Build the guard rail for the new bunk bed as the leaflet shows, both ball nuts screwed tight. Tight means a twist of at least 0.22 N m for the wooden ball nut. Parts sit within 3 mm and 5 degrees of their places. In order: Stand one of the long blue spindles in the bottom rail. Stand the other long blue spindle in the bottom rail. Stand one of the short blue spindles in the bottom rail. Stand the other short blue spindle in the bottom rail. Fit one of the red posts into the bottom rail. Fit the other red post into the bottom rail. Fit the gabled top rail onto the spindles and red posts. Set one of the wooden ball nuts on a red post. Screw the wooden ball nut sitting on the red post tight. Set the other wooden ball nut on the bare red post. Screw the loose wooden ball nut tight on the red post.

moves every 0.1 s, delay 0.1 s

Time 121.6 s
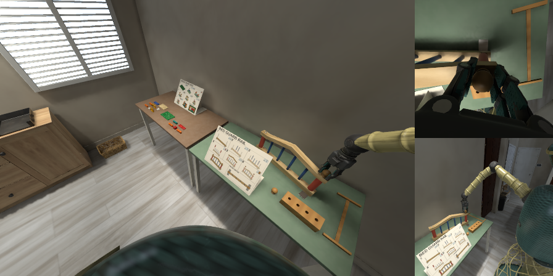C543 R660663353500600499523499403035e650519270

hold
R499500500
hold
hold
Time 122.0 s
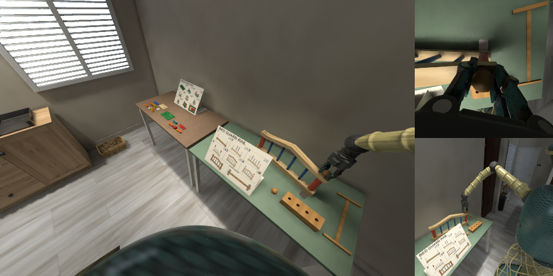C543 R660663353500600499523499403034e651519270

R499500500500525500500
R499500500500549500500
R498500502500559499500
R498500503500559499500
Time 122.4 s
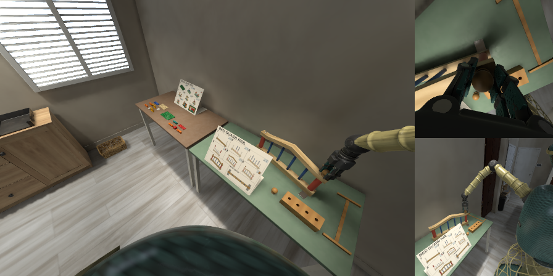C543 R660663353499600499477499403034e647517274

R499500503500559499500
R499499503500559499500
R500499503500560499500
R500499503500559499500
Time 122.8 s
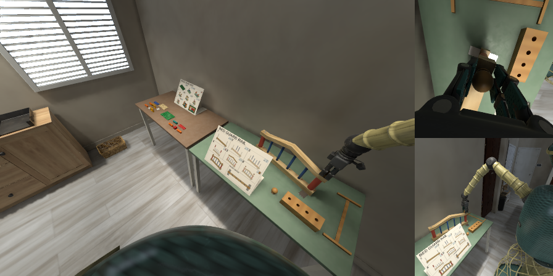C543 R660664353499600499410499456034e635510284

R499499502500559500500
R499499502500559500500
R500499502500559500500
R500499501500559500500
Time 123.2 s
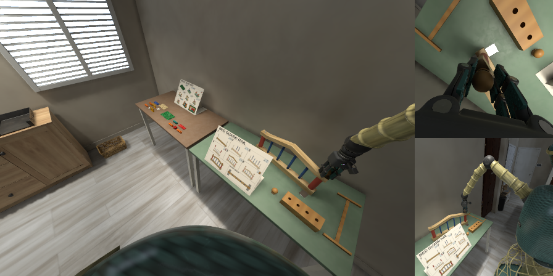C543 R660664353499600499409499541034e623507295

R500499501500559500500
R500499500500559500500
R501499499500559500500
R500499499500559500500
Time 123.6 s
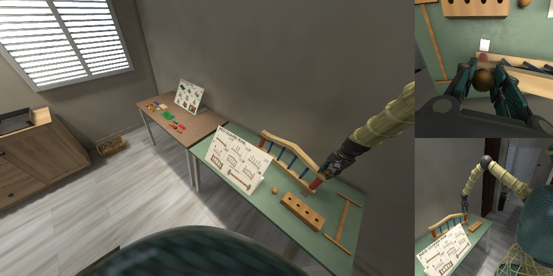C543 R660664353499600500474500597034e610507305

R500499499500559500500
R500499499500558500500
R500499499500559500500
R499499499499559499500
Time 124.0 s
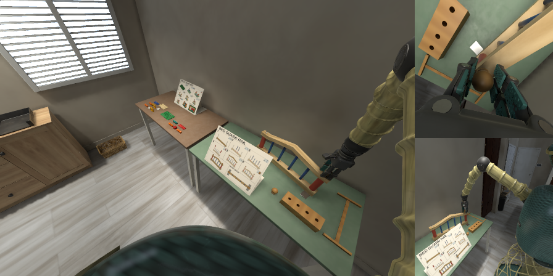C543 R660664353499600500558501581034e598511315

R499499498499559499500
R499499499499559500500
R499499499500558500500
R499499500500558500500
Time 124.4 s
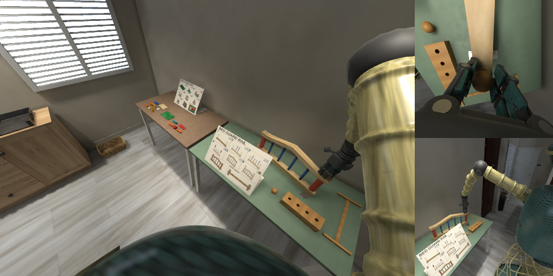C543 R661664353500600500600500506034e585517324

R498499500499557500500
R498499501499554501500
R498499501500535500500
R499499501500513500500
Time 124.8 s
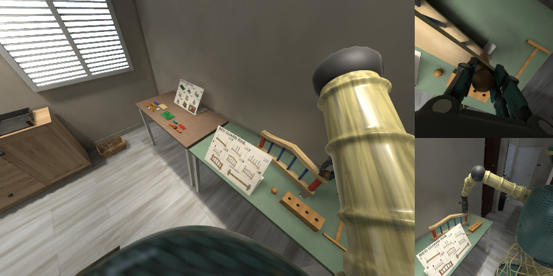C543 R661664353500600499573500432034e574525331

hold
hold
hold
hold
R499499500500500500512
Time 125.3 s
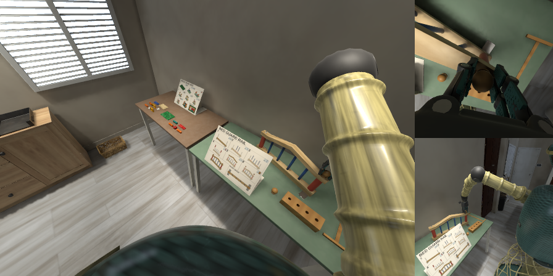C543 R660664353500600500570500428034e572526332

hold
hold
hold
R500500500500489500500
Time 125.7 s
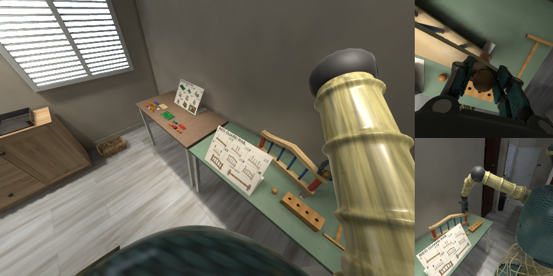C543 R660664353500600500569500428047e572526332

R500500500500467500500
R500499500500450500500e520484489
R501499499500444500500
R500499500500442500500
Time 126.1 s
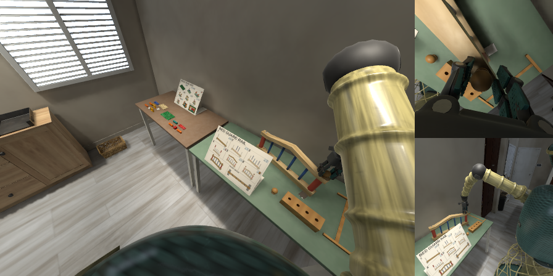C543 R660664353500600500597500474047e577522329

R500500500500442500500
R500499499500442500500
R501499499500442500500
R502499499500441500500
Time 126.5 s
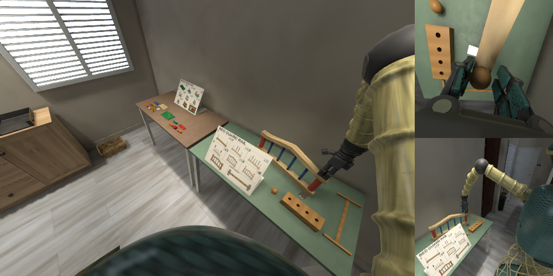C543 R660664353500600500581500558047e589514321

R501499499500442500500
R500500500499441500500
R500500500499442500500
R500499500500442500500
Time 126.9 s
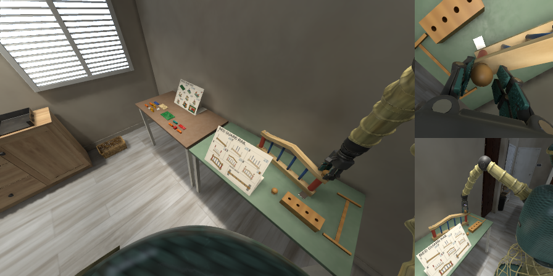C543 R660664353500600499506501600047e602509311

R500499499500442501500
R500500499500441501500
R500500500500442500500
R499500500500442500500
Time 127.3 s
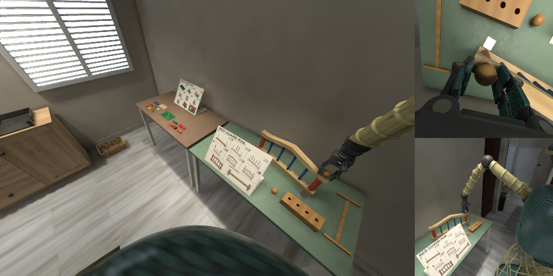C543 R660664353499600499427500568047e616507301

R499499500500442500500
R500499499500442500500
R500500499500442500500
R500500500500442500500
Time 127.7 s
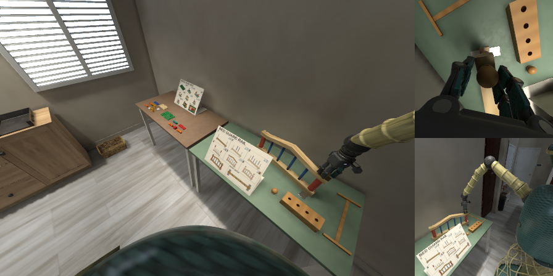C543 R660664353500600499401500487047e628508291

R500500500500442500500
R501500499500442500500
R500500499500442500500
R500500499500442500500
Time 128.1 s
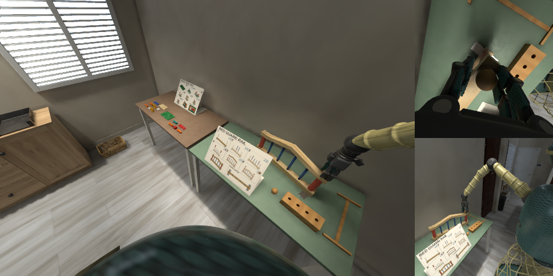C543 R660664353500600499447499415047e640512280

R499500500500442500500
R499500500500450500460
R499500500500473500460
R499500500500493500460
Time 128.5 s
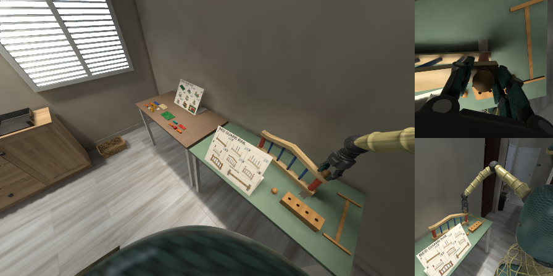C543 R660664353500600500521500402043e649519271

R499499500500500500490
R499500500500500500490
R499500500500500500490
R499500500500501500490
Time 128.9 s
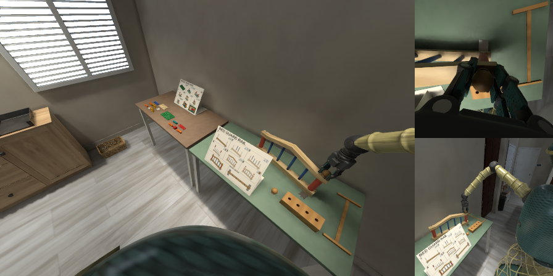C543 R660664353500600500524500403035e650519270

hold
hold
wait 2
R499500500500523500500
R499500501500547500500
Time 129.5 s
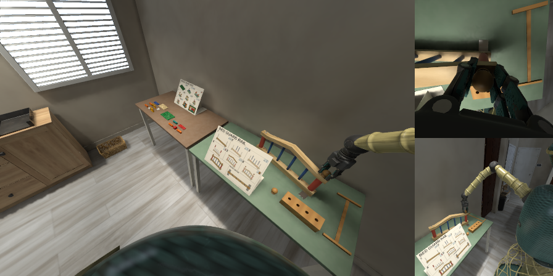C543 R660664353500600500523500403034e650519270

R498500502500556500500
R498499503500557500500
R499499502500557500500
R500499502500557499500
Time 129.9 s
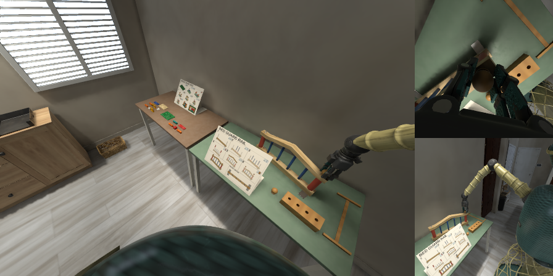C543 R660664353499600499449499414034e642513279

R500499502500557499500
R499499502500557499500
R499499502500556499500
R500499502500557500500
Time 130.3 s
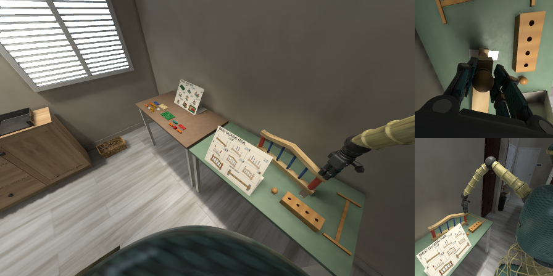C543 R660664353499600499402499482034e630509289

R500499502500557500500
R500499501499557500500
R500499500499556500500
R500499500500557500500
